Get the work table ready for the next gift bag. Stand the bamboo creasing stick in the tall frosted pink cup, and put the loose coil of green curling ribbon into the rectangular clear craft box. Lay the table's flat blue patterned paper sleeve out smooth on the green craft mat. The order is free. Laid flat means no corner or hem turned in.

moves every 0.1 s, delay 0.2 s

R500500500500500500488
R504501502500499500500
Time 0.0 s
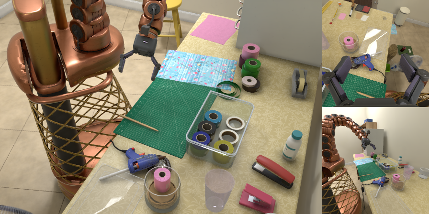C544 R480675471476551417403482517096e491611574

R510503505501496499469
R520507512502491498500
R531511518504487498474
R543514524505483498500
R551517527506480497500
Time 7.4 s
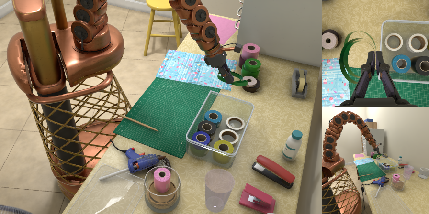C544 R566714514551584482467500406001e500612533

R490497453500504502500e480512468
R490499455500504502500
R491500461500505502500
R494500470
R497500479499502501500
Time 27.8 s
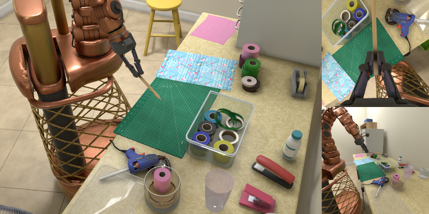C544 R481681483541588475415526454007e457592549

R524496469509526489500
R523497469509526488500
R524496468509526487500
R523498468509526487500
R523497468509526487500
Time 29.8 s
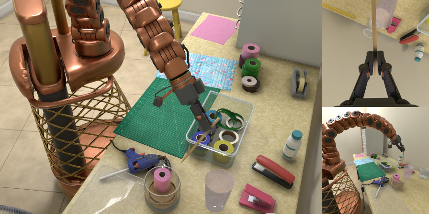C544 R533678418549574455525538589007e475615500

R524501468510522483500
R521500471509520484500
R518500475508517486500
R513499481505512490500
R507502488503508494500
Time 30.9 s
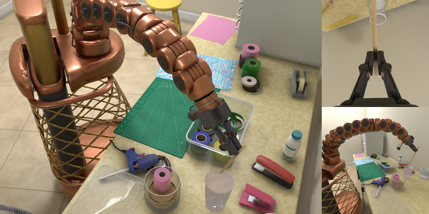C544 R548679399551568448571500570007e480629479

R500529500
R500540500
R499548501500501500500
R499549500
R499548501e508521496
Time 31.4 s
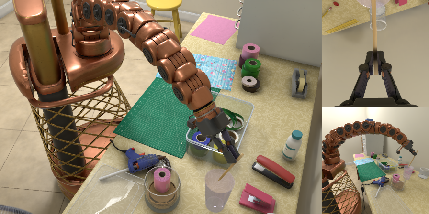C544 R548690399551569448571500570007e481634479

R499546501
R500536501
R499526501
R500516501
R500508500500500500522e503503499
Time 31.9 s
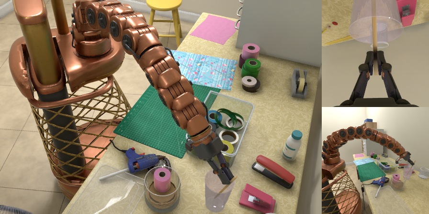C544 R548714398551568448572500570007e484645476

R500503500e503499500
hold
R500499500
hold
R500500500
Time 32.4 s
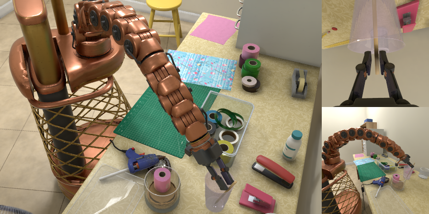C544 R548719398551568448571500570020e485648475

hold
hold
R498494502
R496487504
R493476508
R491468512
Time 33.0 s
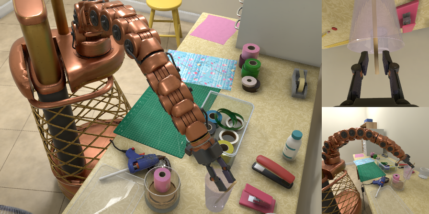C544 R548718399551568448571500570030e485647476

R490464519500499501500
R490464525499498502504
R492469535498497503500
R496477545498495505507
R499486555498494507500
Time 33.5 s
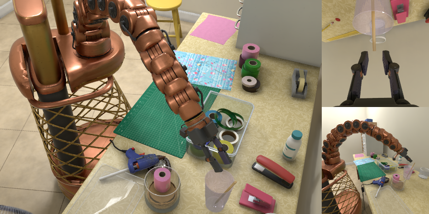C544 R543702406552567447571501571030e482630485

R500490555497494508500
R501495536498496506500
R500499514e508495515
Re508501507
hold
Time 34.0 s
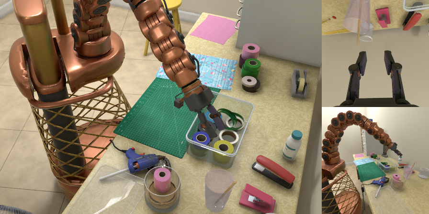C544 R542694430551569448563511577037e482615503

Re505503505
hold
Re505504505
hold
Re504504505
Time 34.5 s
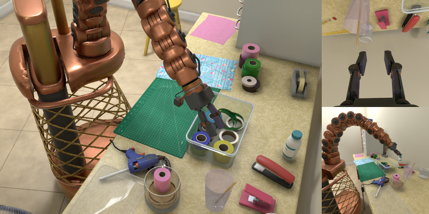C544 R542694431550570448563512577037e485616506

R501499508500498501500e505502512
R501497530498496503500
R501494551496493506500
R502493563496492507500
R502493563496492507500
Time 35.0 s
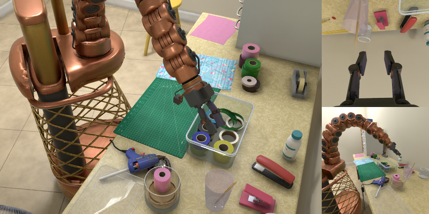C544 R542693435550570449561514578037e487616513

R502495562495493507500
R501496563495492508500
R502497564495492507500
R502498563494492506500
R501503560494493506500
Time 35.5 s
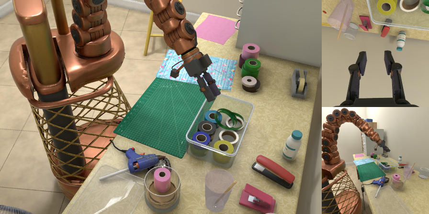C544 R542689468550570449546528584037e486605538

R500503554494493506500
R500504555495493505500
R502502557494493504500
R502503558493493505500e490511558
R502505557494494505500e486507552
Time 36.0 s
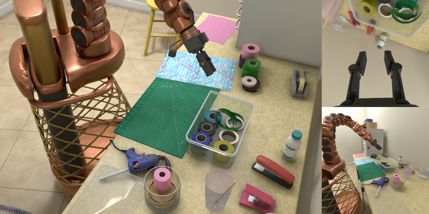C544 R543688498551568447533542585037e489609574

R503505557493494505500
R501506555493494505500
R502507556493494505500
R502507558493494505500
R502509560493494505500
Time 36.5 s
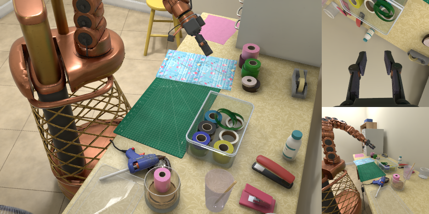C544 R544688527554563444520555581037e481616603

R500511560492494505500
R498514561491494505500e490498526
R494517561491494505500e491502529
R491518560491494504500e492508532
R487521559490494504500
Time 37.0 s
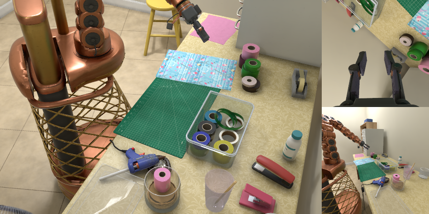C544 R544692557557558442507567574037e472614619

R484524557489495504500
R479526554488495503500
R476529551488495503500
R472530547487495502500e484533544
R469532544487495502500
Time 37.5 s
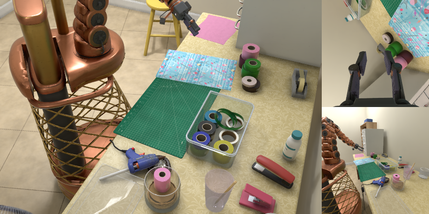C544 R535705589561549437495581558037e464626644

R465533540487496502500
R463533538486496502500
R462535537486496502500
R463535536486497502500
R465536532487498502500
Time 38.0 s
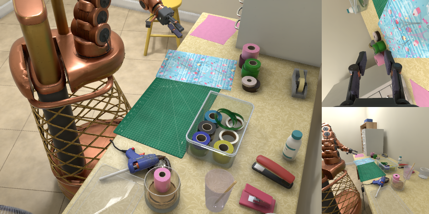C544 R518721611565534432490593536037e451648666

R469537530488498502500
R477539521491498502500
R486541512494498501500
R494539503497499501500
R500535500e510534507
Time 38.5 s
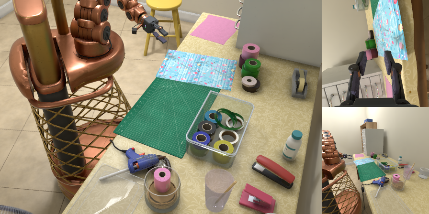C544 R503738625567522429487597518037e443668679

R502526497
R501516497
R501508498
hold
hold
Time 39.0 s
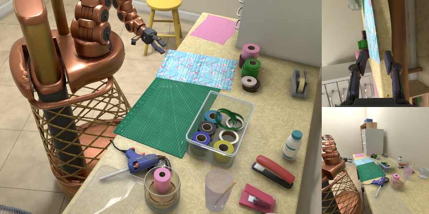C544 R502754626567520429486598515037e445684682

hold
R502500497
R504500494
R507501490
R510501487500499500500
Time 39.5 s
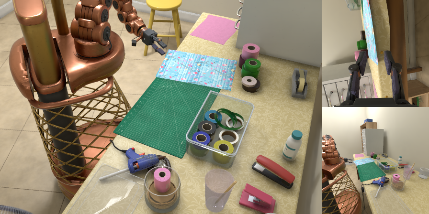C544 R503754625567521429486598515037e446685682

R511500486
R509499488
R507499492
R505499496
hold
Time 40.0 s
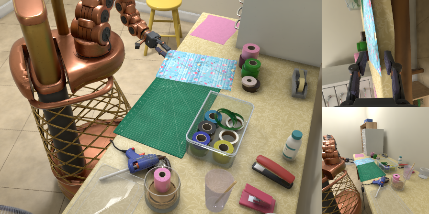C544 R507755618568521430486598515037e450686679

hold
R500500500500500500463
hold
hold
hold
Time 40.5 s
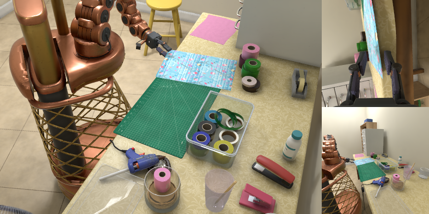C544 R508754618568521430486598515034e451686679

hold
hold
hold
hold
hold
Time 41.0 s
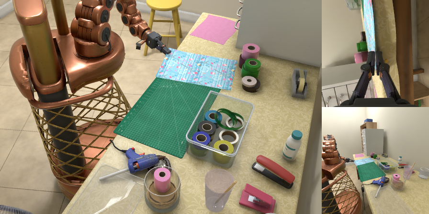C544 R508754618568521430486598515001e451686679

hold
hold
hold
R501495499502500502500
R502488498505500505500
R503481497509501508500
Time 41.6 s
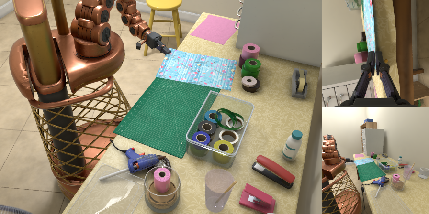C544 R508754618568521430485598515001e451686679

R504476496511501510500
R504475496512501511500
R505473494511500511500
R506472493511500511500
R508472491510501511500
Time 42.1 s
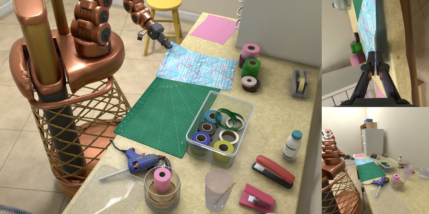C544 R510743616563544435470590532001e452663672

R510470489510501510500
R512469488510501509500
R514466485509500509500e528442446
R515466483509500508500e529446440
R515467483508500507500e525453439
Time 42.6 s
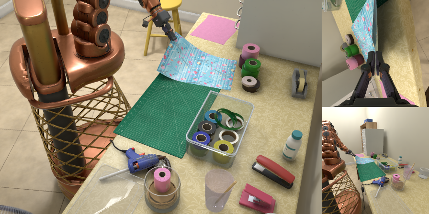C544 R515728611552566446454575548001e462632652

R514472485506500506500e518465446
R511481489504500504500e512478461
R506490494502500502500
R502496498
hold
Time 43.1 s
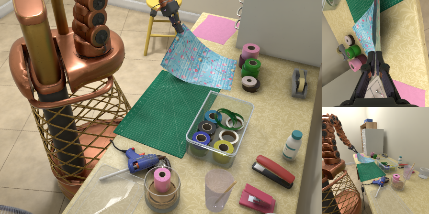C544 R522713604544577455446563556001e473609623

hold
hold
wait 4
R502496495500498500500
R505492490500496500500
R511486481500492501500
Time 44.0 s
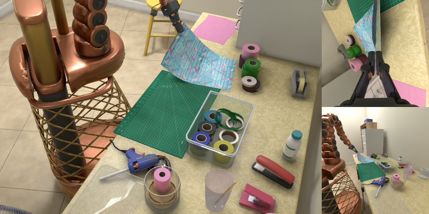C544 R522713603544577455446563556001e474609621

R517481474500488501500
R523476466500485500500
R527474462500484499500
R525476458500485499500
R521479456500486499500e493489468
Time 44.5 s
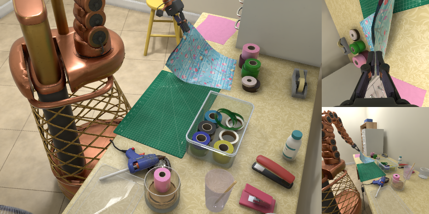C544 R529705593551578463437563546001e470602609

R514483459500487500500e493492475
R508487462500489500500e493498488
R503491465500491501500e494504503
R499491466500492501500e496504502
R494492468501492501500e496495478
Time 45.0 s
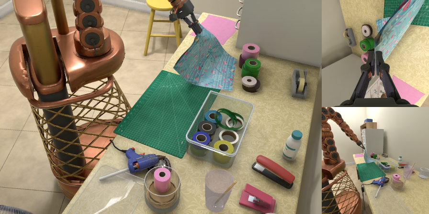C544 R539695572559577476429564529001e467598594

R493491469501492500500e494488460
R491493471501493501500e492488456
R490494476500493501500e488489454
R489495478500494501500e486491457
R488496479500494501500e485494464
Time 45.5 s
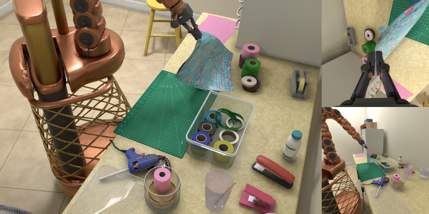C544 R537690555560578485424562519001e464595582

R487496480500494501500e486496474
R484497479500493501500e483497472
R480498477500492500500e482498472
R477499475500490500500e484499478
R474500477500489500500e487499483
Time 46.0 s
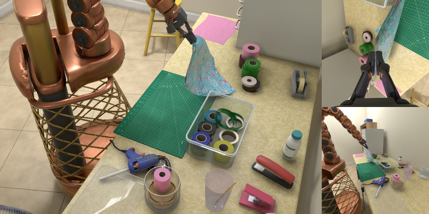C544 R530688544560579492421561510001e456592563

R471500478500487501500e487499482
R469500478500485501500e488499479
R469501476501482500500e493500473
R470502472501481500500e497502465
R473506467501481499500
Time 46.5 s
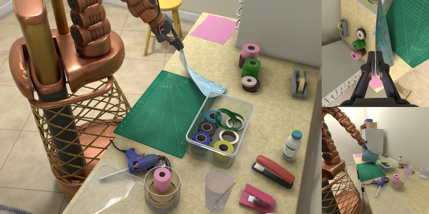C544 R516687531561579505421561492001e447591553

R476510462501481497500
R476519462502484495500
R476526464503487493500
R475533468504490492500
R475537469504493491500e476540437
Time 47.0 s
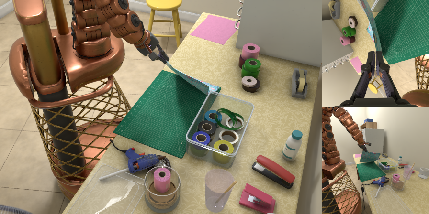C544 R500693512558576528431565468001e443599520

R474540473504495491500e478543443
R475541477504497491500e484546449
R477541480504498491500e485548453
R478541481505499491500e485550456
R480540485505499491500e478553459
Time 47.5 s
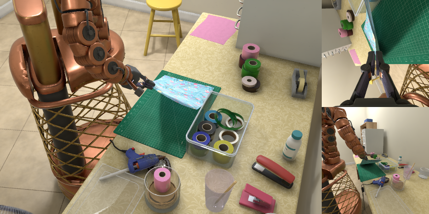C544 R488711499565564541446577467001e434617495

R481540487505500491500
R484537489506500491500
R487535492506501490500
R489533494505501491500
R491529495505501492500
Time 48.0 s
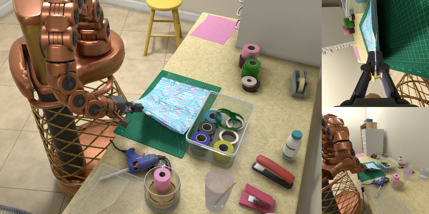C544 R477734490574545550462589476001e420651470

R494522497504500494500
R496515498502500496500
R499508499501501498500
hold
hold
